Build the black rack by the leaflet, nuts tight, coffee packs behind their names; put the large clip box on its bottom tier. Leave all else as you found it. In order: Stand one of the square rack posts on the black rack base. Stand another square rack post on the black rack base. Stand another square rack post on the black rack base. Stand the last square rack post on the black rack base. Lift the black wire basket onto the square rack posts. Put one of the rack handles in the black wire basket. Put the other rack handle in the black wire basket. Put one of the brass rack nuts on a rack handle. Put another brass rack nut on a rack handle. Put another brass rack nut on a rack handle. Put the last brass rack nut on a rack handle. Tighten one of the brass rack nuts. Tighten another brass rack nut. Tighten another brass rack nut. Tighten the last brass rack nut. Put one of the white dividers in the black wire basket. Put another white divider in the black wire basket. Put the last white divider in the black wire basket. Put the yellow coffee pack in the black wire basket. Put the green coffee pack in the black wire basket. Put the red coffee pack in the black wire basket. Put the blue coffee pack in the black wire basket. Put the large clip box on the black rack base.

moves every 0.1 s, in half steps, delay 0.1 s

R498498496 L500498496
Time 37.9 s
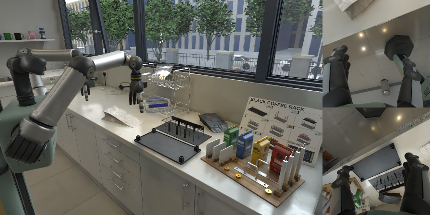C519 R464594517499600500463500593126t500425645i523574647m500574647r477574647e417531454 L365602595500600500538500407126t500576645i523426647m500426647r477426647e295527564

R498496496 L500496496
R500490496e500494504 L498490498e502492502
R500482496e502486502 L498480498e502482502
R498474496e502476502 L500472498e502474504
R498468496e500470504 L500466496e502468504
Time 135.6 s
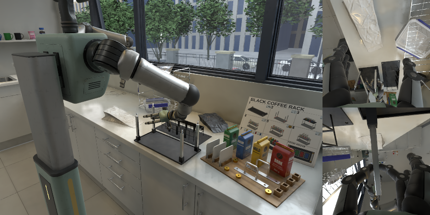C519 R484631569428530563434498425008t500487644i523578645m500512646r477577645e525562458 L441589628500600499583501555126t500576645i523426647m500426647r477426647e375492600

hold
R500506498
R500516498
R498520498
R498516498
R498516498
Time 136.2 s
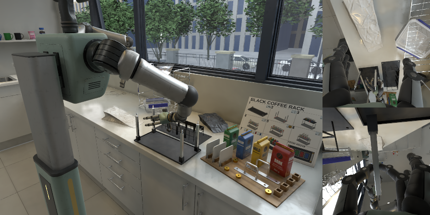C519 R484635569428530563434498425008t500487644i523578645m500512646r477577645e524564459 L441589628500600499583501555126t500576645i523426647m500426647r477426647e375492600

R498514498t500513495m500477488
R498508498t500505499m500492497
Rt500499500m500500501
Rm500501500
Rt500499499
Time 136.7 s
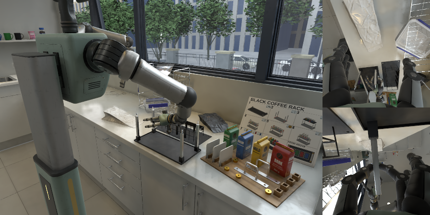C519 R484638569428529563434499425010t500485645i523578645m500513646r477577645e523565460 L441589628500600499583500555126t500576645i523426647m500426647r477426647e375492600

Rm500500499
Rt500497499i500503499m500502499r500503499
Rt500492500i500510495m500507500r500510495
Rt500489500i500513493m500512500r500514492
R500498498t500492501i500517490m500509501r500514492
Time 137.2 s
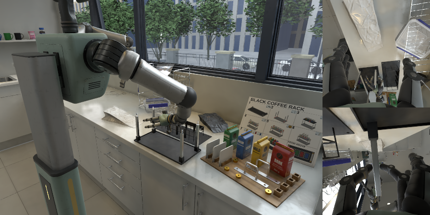C519 R484638569428530563434498425016t500482644i523580643m500516646r477580644e523566460 L441590628500600499583501555126t500576645i523426647m500426647r477426647e375492600

Ri500515491m500505501r500513491
Ri500512492r500511492
R498494498i500506495r500509493
R498476498i500503497
R500456498
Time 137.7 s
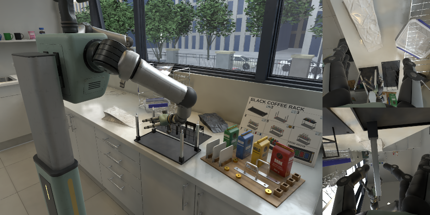C519 R484637569428530563434498425033t500475645i523601631m500525647r477601631e523565460 L441589628500600499583501555126t500576645i523426647m500426647r477426647e375492600

R500442498
R498436498
R500434498
R500434500e519464490
R498434500
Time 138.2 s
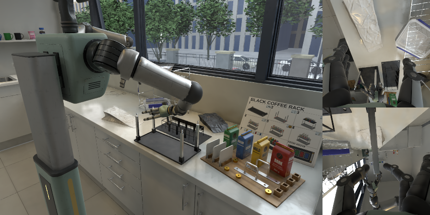C519 R484621569429530563433499425033t500474645i523602629m500525647r477602629e528559455 L441589628500600499583501555126t500576645i523426647m500426647r477426647e375492600

R498434498
R500422498
R498410498
R498400500
R500408498
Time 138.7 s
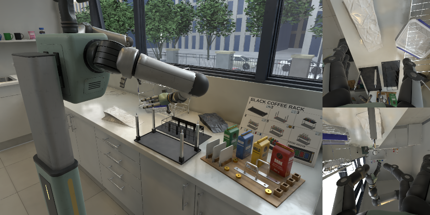C519 R484600569429530563433499425033t500474645i523602629m500525647r477602629e532549450 L441589628500600499583501555126t500576645i523426647m500426647r477426647e375492600

R500476498
R498548498
R496566500
R498552500
R498526498
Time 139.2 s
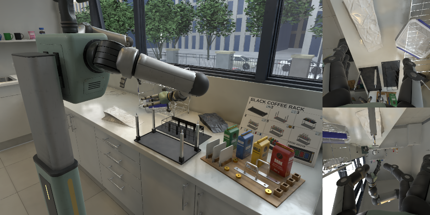C519 R485602569428530563434498425033t500474645i523602629m500525647r477602629e533549449 L441590628500600499583501555126t500576645i523426647m500426647r477426647e375493600

hold
R498498496
hold
hold
Rt500493502i500496503m500507502r500496503
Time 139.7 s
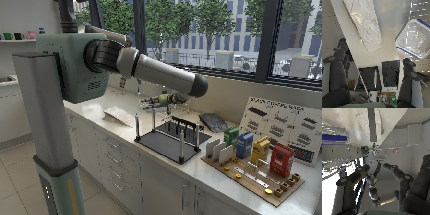C519 R484604569428530563434499425033t500474645i523602629m500525647r477602629e532550450 L441589628500600500583500555126t500576645i523426647m500426647r477426647e375492600

Rt500476505i500488509m500523504r500487509
Rt500460502i500478514m500534502r500481513
Rt500459499i500476514m500542498r500477513
Rt500466496i500482510r500482510
Rt500481496m500518496
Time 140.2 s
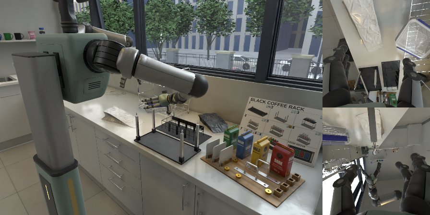C519 R484604569428530563434499425106t500438649i523581643m500562650r477582643e532550450 L441589628500600499583501555126t500576645i523426647m500426647r477426647e375492600

Rr500495502
hold
R500498498498500500500
R504500498492504503500
R508504499485510506500t500499499
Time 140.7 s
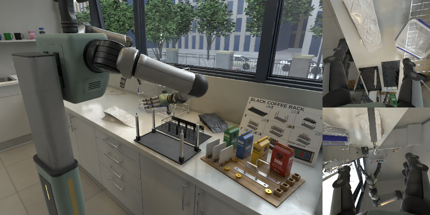C519 R485604569428530563434498425126t500426646i523574647m500574647r477574647e532550450 L441589628500600499583501555126t500576645i523426647m500426647r477426647e375492600

R514506498477516509500
R520508500469520511500
R522510500465522512500
R522510500465524512500
R522510500465524512500
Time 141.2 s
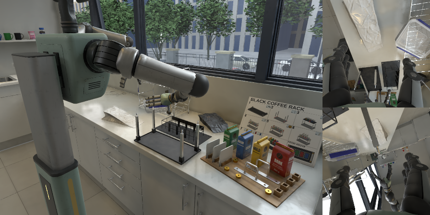C519 R490607569436541565423472442126t500425645i523574647m500574647r477574647e532549449 L441589628500600499583501555126t500576645i523426647m500426647r477426647e375492600

R522510502463524512500e504486516
R522510502463524512500
R522510500465522512500
R524510499463522512500
R524510501463524512500
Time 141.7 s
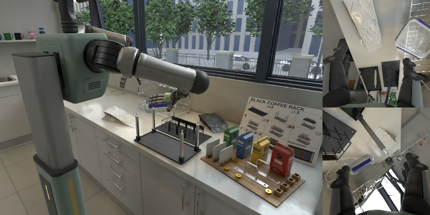C519 R497611569444556562419448474126t500425645i523574647m500574647r477574646e533547451 L441589628500600499583501555126t500576645i523426647m500426647r477426647e375492600

R522510502463524512500
R522510502463524512500
R524510501463524514500
R524510501463522514500
R522510502465522512500
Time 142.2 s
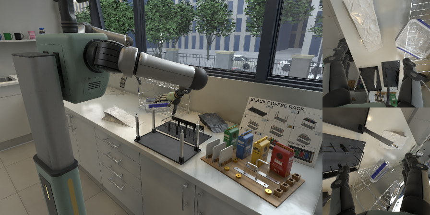C519 R504614570449569552425435513126t500425645i523574647m500574647r477574646e533544458 L441589628500600499583501555126t500576645i523426647m500426647r477426647e375492600

R522510502465524510500
R522510500467528508500
R522512500472534505500
R522510500476536503500
R524510499476538501500
